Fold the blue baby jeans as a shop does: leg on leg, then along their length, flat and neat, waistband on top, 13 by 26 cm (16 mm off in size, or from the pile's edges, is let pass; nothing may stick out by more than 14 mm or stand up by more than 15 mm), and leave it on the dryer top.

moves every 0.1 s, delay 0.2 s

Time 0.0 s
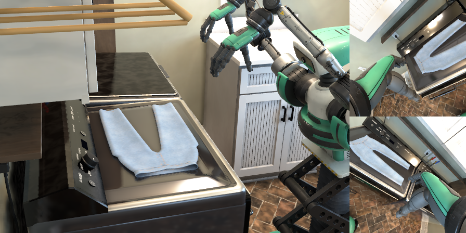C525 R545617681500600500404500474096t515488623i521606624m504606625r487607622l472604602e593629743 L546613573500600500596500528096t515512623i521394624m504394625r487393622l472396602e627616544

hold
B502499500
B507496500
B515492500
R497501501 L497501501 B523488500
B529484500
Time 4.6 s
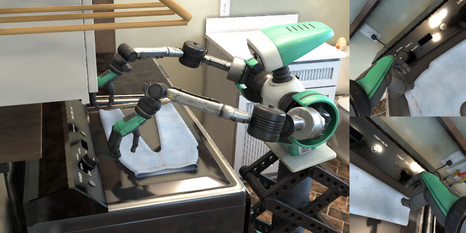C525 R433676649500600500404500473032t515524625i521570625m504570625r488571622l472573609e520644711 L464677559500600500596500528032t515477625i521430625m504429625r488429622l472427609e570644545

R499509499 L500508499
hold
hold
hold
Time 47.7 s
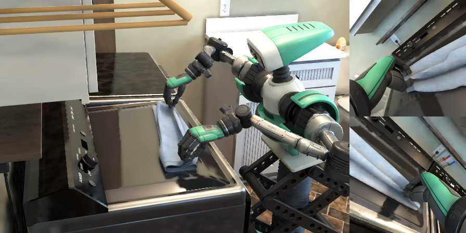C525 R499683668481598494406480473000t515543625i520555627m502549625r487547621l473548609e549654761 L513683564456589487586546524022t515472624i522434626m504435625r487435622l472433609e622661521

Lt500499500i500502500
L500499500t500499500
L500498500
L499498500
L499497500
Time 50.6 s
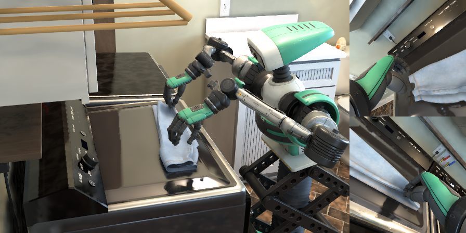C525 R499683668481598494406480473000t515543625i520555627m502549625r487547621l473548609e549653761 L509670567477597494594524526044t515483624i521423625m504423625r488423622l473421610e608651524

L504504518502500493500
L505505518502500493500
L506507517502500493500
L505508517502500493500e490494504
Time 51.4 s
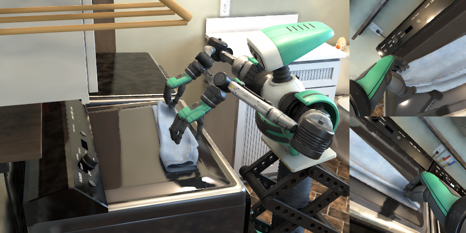C525 R499683668481598494406480473000t515543625i520555627m502549625r487547621l473548609e549654761 L513675581495600498596505527060t515491624i521416625m504416625r488415622l473413609e598646527

L506510511502500493500
L505511509502500494500
L505510507502500494500
L504509505501500495500
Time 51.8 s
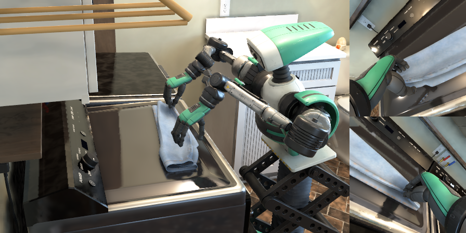C525 R499683668481598494406480473000t515543625i520555627m502549625r487547621l473548609e549654761 L516679586505600501596495527060t515491624i521416625m504416625r488415622l473413609e594645529

L503507504501500496500
L502504503
hold
hold
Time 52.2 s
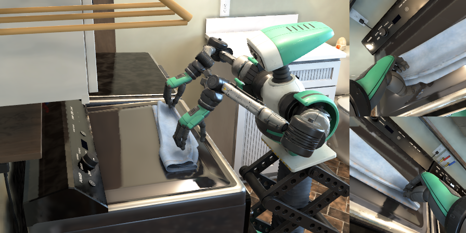C525 R499683668481598494406480473000t515543625i520555627m502549625r487547621l473548609e549654761 L517683588511599503595488527060t515491624i521416625m504416625r488415622l473413609e592646530

L500500500
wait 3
L500502500
L500504500500500499500
L501506500
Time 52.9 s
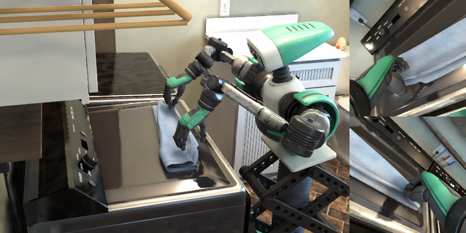C525 R499683668481598494406480473000t515543625i520555627m502549625r487547621l473548609e549654761 L517683588511599503596488527060t515491624i521416625m504416625r488415622l473413609e592646530

L501505500
L500504500
L500502500
L500502500
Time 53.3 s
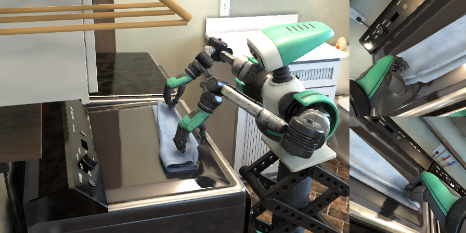C525 R499683668481598494406480473000t515543625i520555627m502549625r487547621l473548609e549654761 L518685588512599503595487527060t515491624i521416625m504416625r488415622l473413609e592647529

hold
L501501500
L501501500
hold
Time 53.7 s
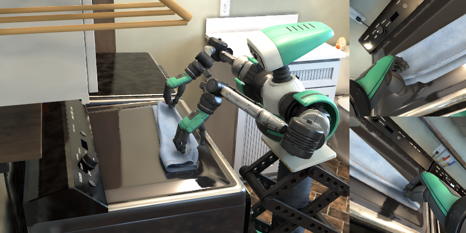C525 R499683668481598494406480473000t515543625i520555627m502549625r487547621l473548609e549654761 L517686588512599503595487527060t515491624i521416625m504416625r488415622l473413609e592647529

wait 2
L501500501
L503501501
L504501501500501501500
L504501501
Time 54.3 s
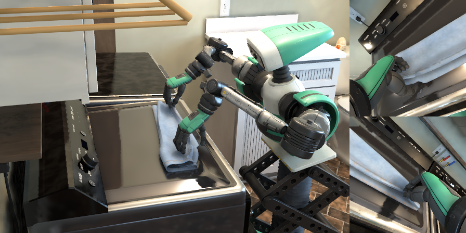C525 R499683668481598494406480473000t515543625i520555627m502549625r487547621l473548609e549654761 L518687588512599503595488527060t515491624i521416625m504416625r488415622l473413609e592647529

L504501501
L504501501i501501500
L504500501
L504500501i501501501
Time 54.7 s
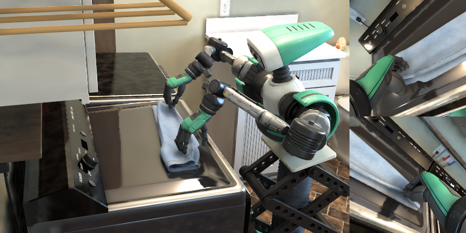C525 R499683668481598494406480473000t515543625i520555627m502549625r487547621l473548609e549654761 L519687588511599503596489526060t515491624i521415625m504416625r488415622l473413609e593648529

Lm500499501
L502500500
Li500501500
hold
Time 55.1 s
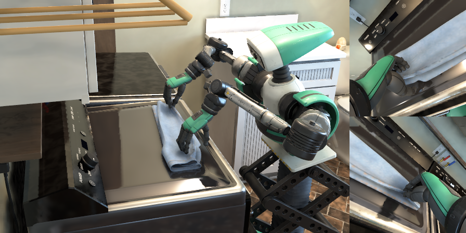C525 R499683668481598494406480473000t515543625i520555627m502549625r487547621l473548609e549654761 L520687589511599503596489526061t515491624i521415626m504416625r488415622l473413609e594648528

L500501500
Lt500497500i500502500m500503500r500502500l500504500
L499501500t500495500i500504500m500505500r500505500l500506500
L498501500t500495500m500506500l500506500
L497501499t500495500i500504500m500506500r500505500l500506500
L497501499t500496500i500505500m500506500r500505500l500506500
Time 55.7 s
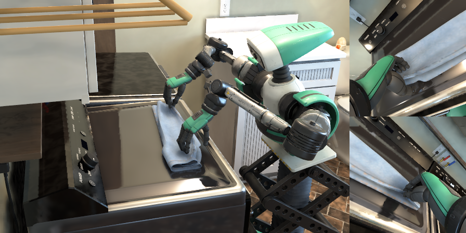C525 R499683668481598494406480473000t515543625i520555627m502549625r487547621l473548609e549654761 L520687589511599503596489526055t515488624i521418626m504418626r488419622l473418609e593648528

L497501499t500496500i500505500m500506500r500505500l500506500
L497501499t500496500i500505500m500506500r500506500l500506500
L497501499t500496500i500506500m500506500r500506500l500506500
L497501499t500496500i500506500m500506500r500506500l500505500
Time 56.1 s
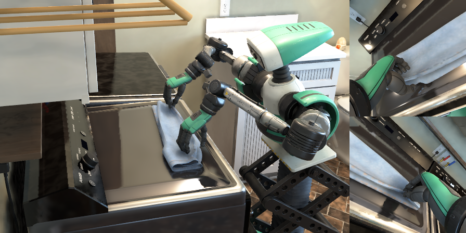C525 R499683668481598494406480473000t515543625i520555627m502549625r487547621l473548609e549654761 L519687588511599503596489526045t515484624i521423626m504424626r488424622l473424609e593648529

L497501499t500496500i500506500m500506500r500506500l500505500
L497501499t500496500i500506500m500506500r500506500l500505500
L497501499t500496500i500506500m500506500r500506500l500505500
L497501499t500495500i500506500m500506500r500506499l500505500
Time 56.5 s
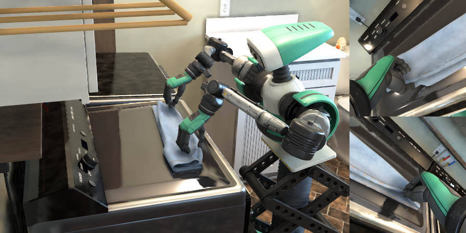C525 R499683668481598494406480473000t515543625i520555627m502549625r487547621l473548609e549654761 L518687588511599503596488526033t515479624i521430626m504431626r488431622l472431609e592648529

L497501499t500495500i500506500m500506500r500506499l500505500
L497501499t500495500i500506500m500506500r500506500l500504500
L497501500t500495500i500506500m500506500l500505500
L497501500t500495500i500506500m500506500r500505500l500505500
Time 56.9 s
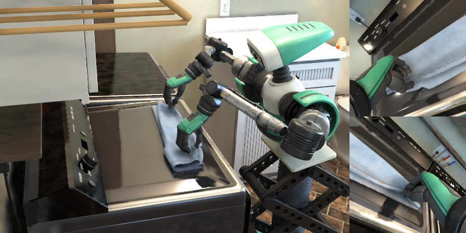C525 R499683668481598494406480473000t515543625i520555627m502549625r487547621l473548609e549654761 L516688588511599503596488526020t515474624i521437626m504439626r488439621l472438609e592648529

L497502499t500494500i500506500m500506500r500505500l500505500
L497502499t500494500i500506500m500506500r500505500l500505500
L497501499t500494499i500507499m500506499r500505500l500505500
L497501499t499492499i500507498m500506499r500505500l500505500
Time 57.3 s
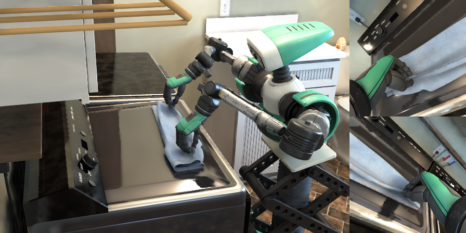C525 R499683668481598494406480473000t515543625i520555627m502549625r487547621l473548609e549654761 L515688587511599503596488526008t515469625i521445626m504446626r488445622l472444609e591648529

L497502499t500490497i499505498m500502499r500505500l501504500
L496502499t502478492i498511495m500504497
Lt504466484i498517492m501508495
L498501499t504464482i498520491m501509495
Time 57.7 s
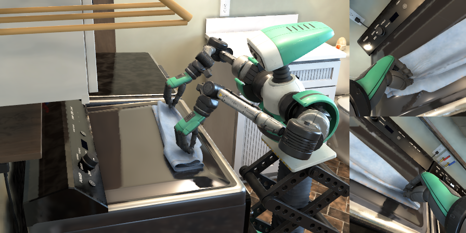C525 R499683668481598494406480473000t515543625i520555627m502549625r487547621l473548609e549654761 L514688587511599503596488526001t515466625i521450625m504452625r488451622l472450609e590648530

hold
L499502499t504466483
Lm501509495
Li497520490
